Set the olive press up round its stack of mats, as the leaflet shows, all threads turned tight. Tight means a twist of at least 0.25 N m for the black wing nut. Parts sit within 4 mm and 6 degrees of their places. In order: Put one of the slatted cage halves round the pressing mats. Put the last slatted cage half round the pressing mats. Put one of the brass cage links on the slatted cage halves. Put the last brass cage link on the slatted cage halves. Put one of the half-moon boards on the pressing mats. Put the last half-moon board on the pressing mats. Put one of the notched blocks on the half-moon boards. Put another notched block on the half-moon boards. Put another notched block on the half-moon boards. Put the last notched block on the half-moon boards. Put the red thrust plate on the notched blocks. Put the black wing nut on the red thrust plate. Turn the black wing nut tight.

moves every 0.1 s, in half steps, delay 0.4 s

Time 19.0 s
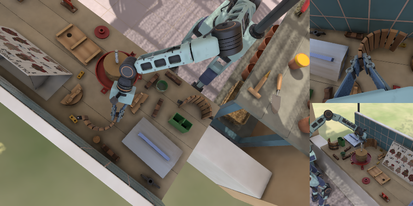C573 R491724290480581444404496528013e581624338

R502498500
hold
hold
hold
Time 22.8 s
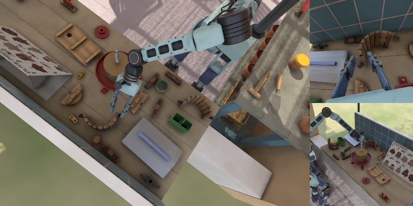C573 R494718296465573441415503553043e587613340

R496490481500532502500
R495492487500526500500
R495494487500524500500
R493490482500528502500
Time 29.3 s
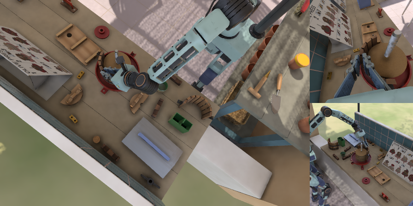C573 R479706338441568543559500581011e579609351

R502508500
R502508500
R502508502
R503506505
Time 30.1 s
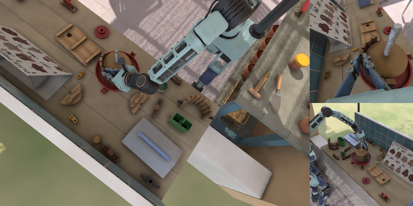C573 R479709339441569543559500580011e578610350

R500498500
hold
hold
hold
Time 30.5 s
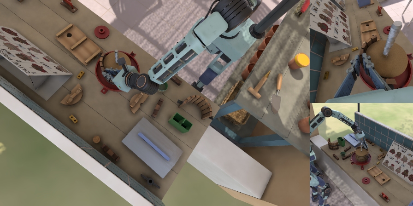C573 R480710339441569543559500581011e578610350

hold
hold
R500500500500500500531
hold
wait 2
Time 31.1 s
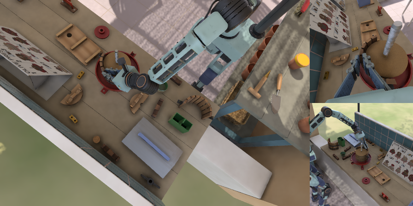C573 R479710339441569543559500581011e578610350

hold
hold
R502498500
R514486491
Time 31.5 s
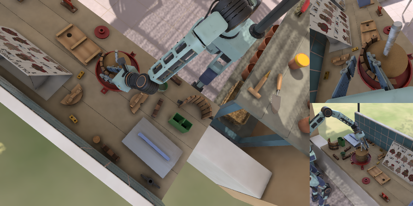C573 R479710339441569543559500580042e578610350

R533470480
R565462470
R597466466
R617480467
R624492472
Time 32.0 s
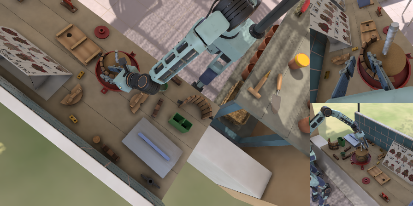C573 R483707337441569543559500581042e580608350

R627500477
R631506478
R633508480
R631506479
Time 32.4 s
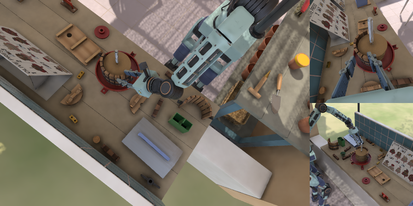C573 R506702330441569542559501581042e594598349

R632504482
R632504482
R630502483500500498500
R632500482501498496500
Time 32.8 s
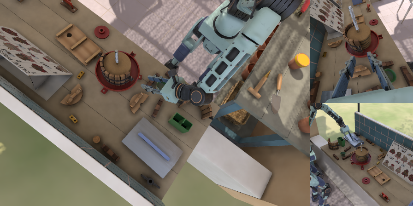C573 R534703325441568542559501581042e607593349

R632498482499496494500
R630500481497492493500
R632502482496488491500
R630504481494486489500
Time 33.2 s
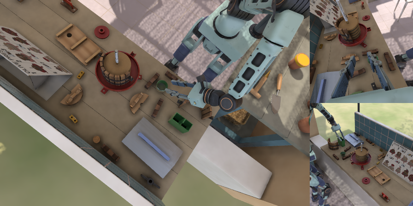C573 R563704321441569541558501582042e618590349

R626504481494486489500
R622508482496486491500
R605518486498490491500
R577526491499494494500
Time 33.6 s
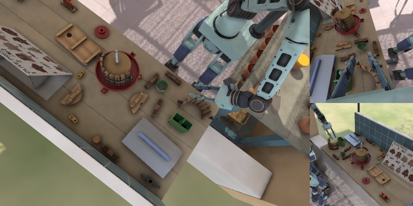C573 R591704317441574534550501587042e628587352

R535532497
R504534503
R493524505498500498500
hold
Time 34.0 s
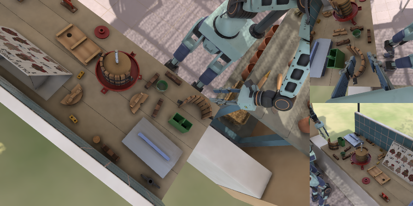C573 R613707314443577527543500590042e635588351

hold
hold
R484516499
R467534500
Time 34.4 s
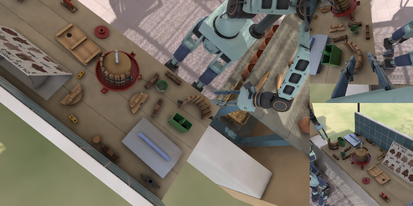C573 R613712314443578527543500590042e635590349

R456546503
R458548508
R465544509
R474534509
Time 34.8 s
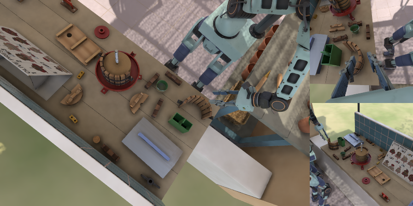C573 R610715314443578527543500590042e634591347

R486518507
hold
hold
R500500498
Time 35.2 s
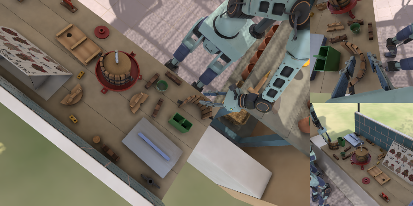C573 R602725316443578527543500590042e632595342

R500500498500500500460
R500500500500500500460
R500500500500500500460
R500500500500500500467
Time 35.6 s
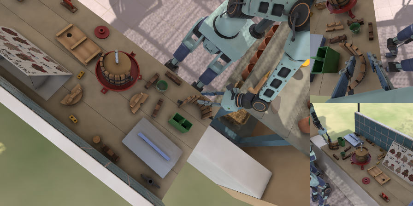C573 R602725317443578527543500590042e632596342

hold
hold
hold
hold
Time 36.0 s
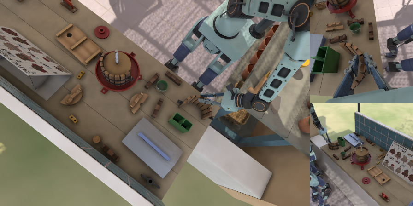C573 R602725316443578527543500590013e632596342

R500496500
R500478500
R500456500
R500434500
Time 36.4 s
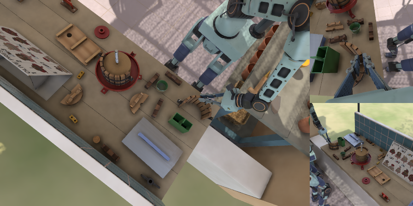C573 R602725316444578526543500590012e632596342

R500422500
R500432500
R500452500
R500476500
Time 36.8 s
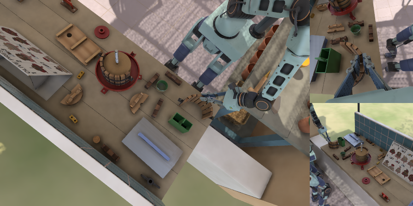C573 R602717316444578526543500591012e631591347

hold
hold
hold
hold
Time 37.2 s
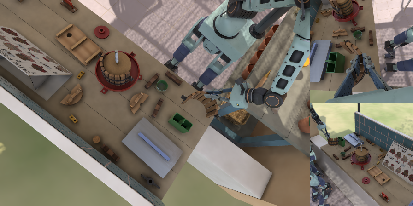C573 R602706316444578527543500590012e630585354

B501497500
B503492500
B505486500
B506481500
B508476500
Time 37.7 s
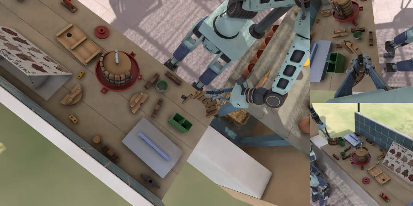C573 R602707316443578527543500590012e630586354

B509472500
B510469500
B511467500
B513465500
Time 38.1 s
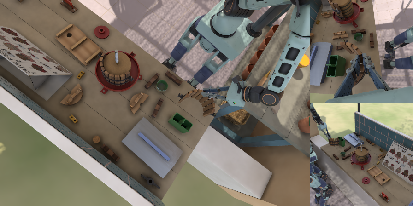C573 R597707319443578527543500590012e625586356

B513464501
B512464501
B511465500
B511467500
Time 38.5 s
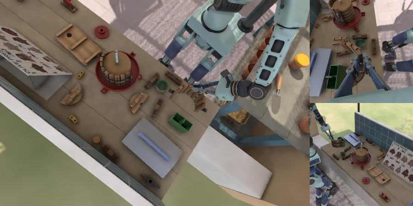C573 R583707325443578527543500590012e609586364

B510471500
B509475500
R502498500500500502500 B507478500
B506482500
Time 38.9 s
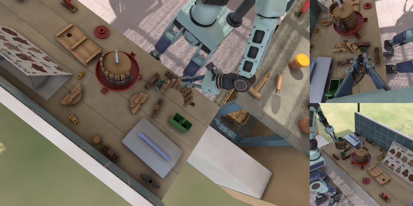C573 R568707332443578527543500590012e594586371

B504488500
B502494500
hold
hold
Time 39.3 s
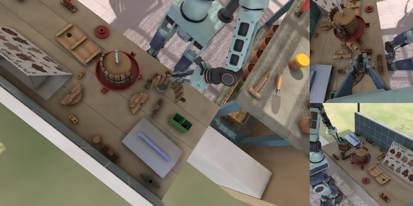C573 R557707337443578527543500590012e585586375

hold
hold
hold
R498490522
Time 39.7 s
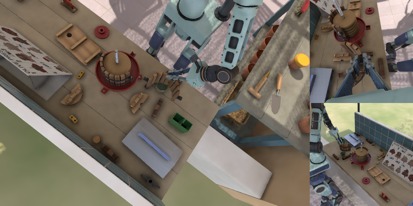C573 R555707338443578527543500590012e583586375

R495480546
R487468573
R478462589
R459460600
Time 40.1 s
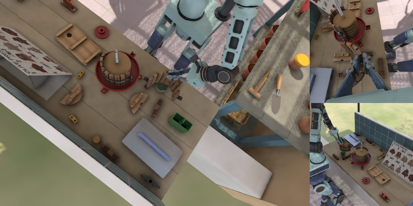C573 R555706340443578527543500590012e583585377

R443460599
R430464592504504503500
R419468586505508507500
R407474575506514511500
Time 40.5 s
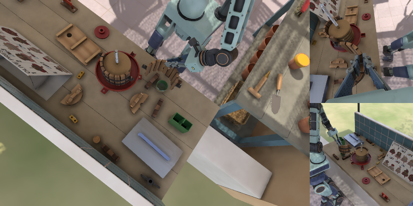C573 R550699358443578526542501591012e582575394

R398480561507518514500
R394496532503518505500
R398516500495516495500
R409536477493514493500
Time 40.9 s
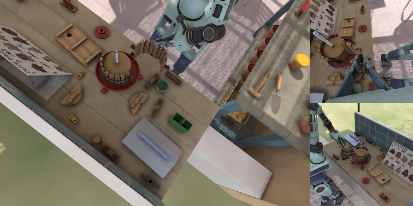C573 R536693375442576529546500589012e580571408

R429550465495510495500
R456548465
R477536473
R491520486
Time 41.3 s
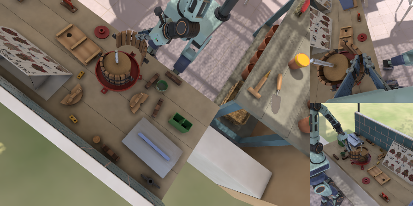C573 R512695380449577538558499581012e572573403

hold
hold
hold
R499500496
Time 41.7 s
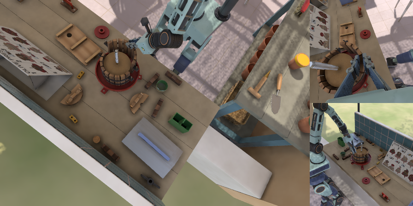C573 R505703375450578538560500580012e567577393

R497502493
R496504491498498502500
R496504491498496502500
R496502491498496500500
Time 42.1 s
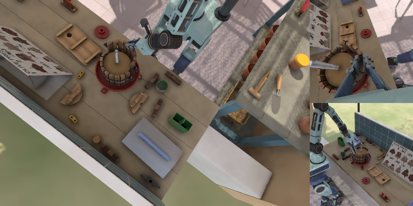C573 R505704375450578537560500580012e567578392

R496502491498496500500
R496504491498496500500
R496504491498496500500
R496504491
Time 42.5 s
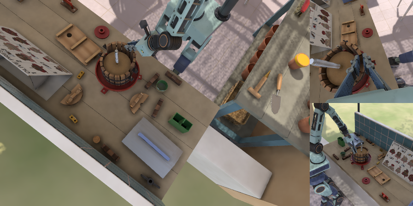C573 R504705372449578536558501581012e567578391

R497506495500498502500
R498506498
R500506500
R500506500
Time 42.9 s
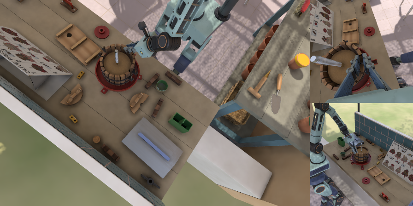C573 R503706371449579534556501583012e566579390

R500506500
R500506498
R499508496
R497508495
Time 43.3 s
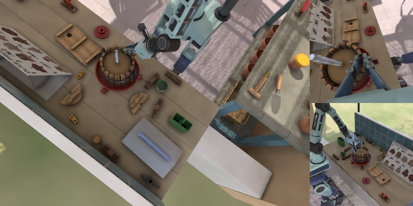C573 R503708370448579533555502583012e566580388

R498506498
R500506500
R502506500
R500498500
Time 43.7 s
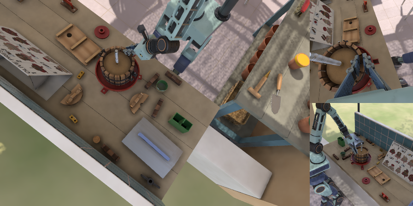C573 R502710370448578533555501583012e565581386

hold
hold
R502498500
hold
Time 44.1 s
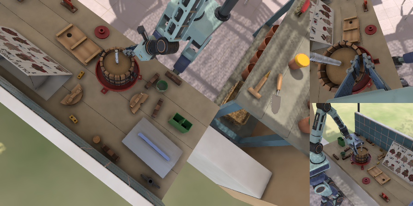C573 R502710370448578533555502583012e565581385

hold
R500500500500500500540
R500500500500500500540
R502500500500500500540
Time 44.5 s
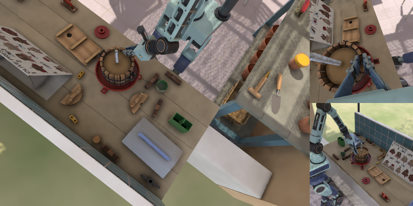C573 R502710370448579533555501583012e565581386

R502500500500500500540
R500500500500500500534
hold
hold
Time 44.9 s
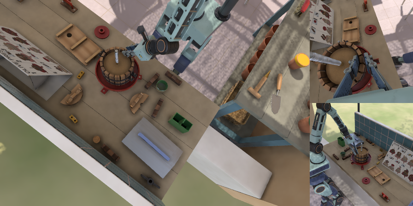C573 R503710370448578533555501583035e565581386

hold
hold
R509486494
R522468484
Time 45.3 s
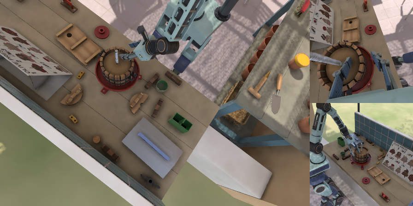C573 R503710370448578533555501583069e565581386

R526456464500494500500
R520456441500486500500
R499470414502474502500
R475488393503462505500
R447504387504452509500
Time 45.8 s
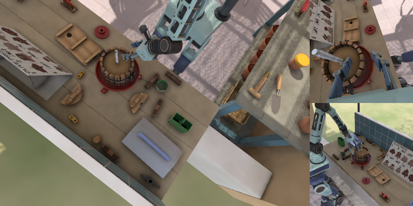C573 R506705366447579532554502584069e567579389

R428510394504446513500
R412512409502442513500
R401514417500440510500
R395520422499438504500
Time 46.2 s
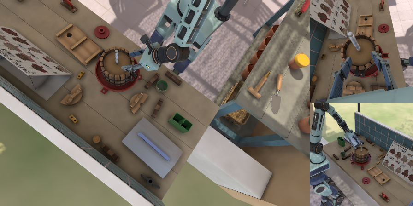C573 R501701345438576519530501595069e567582384

R395526424498436498500
R403536434500440492500
R412546441504444489500
R416556442504448489500e434562464
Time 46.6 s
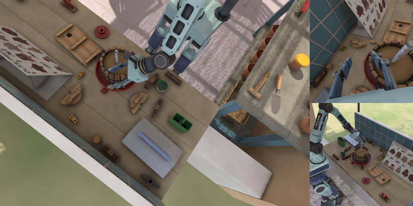C573 R480704325431572491487500599069e561587378

R418568441504450491500e431580456
R426580444506456493500e419590465
R431578449503466496500
R444570462500478498500
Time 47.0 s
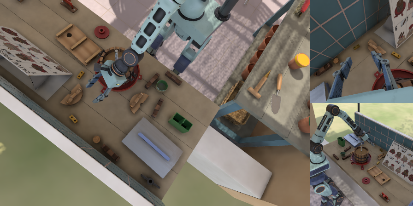C573 R461714312445577467448500586069e547597372

R467556473
R480536486
R493516494
hold
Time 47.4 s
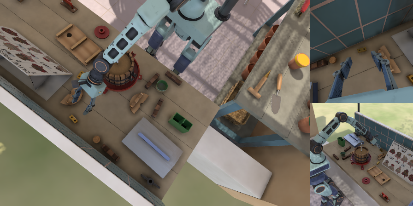C573 R447731302459581458428500570069e533617364

hold
hold
R491518492
R481536482500502500500
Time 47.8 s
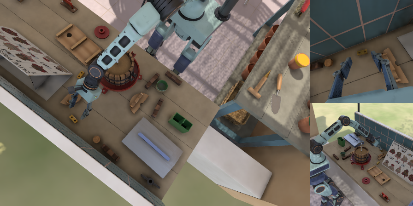C573 R445736300459580457428500569069e530622364

R475550474
R473550472500504500500
R478544477
R484534480
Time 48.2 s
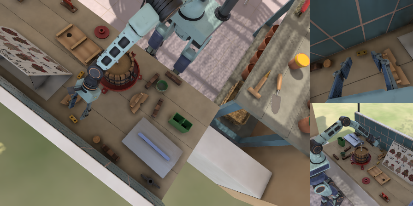C573 R443740298459580457428500570069e529626362

R490516490
R497504495
hold
hold
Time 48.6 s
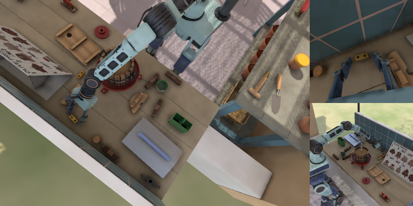C573 R438748294458581458429500571069e529638357

R500500500500500500466
hold
hold
hold
hold
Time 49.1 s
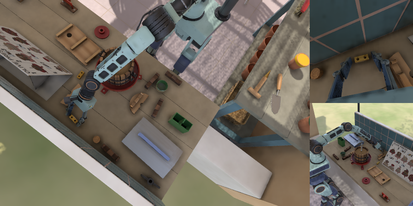C573 R437750293458580458429500571069e528641357

hold
R500496502
R504476503
R513450507
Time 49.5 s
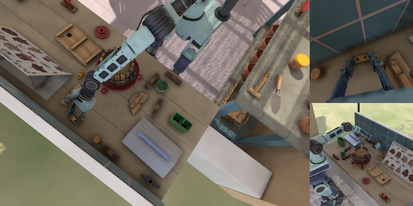C573 R437750293458580458429500571046e528641357

R538430522
R564424537500500500500
R564442537
R549464530
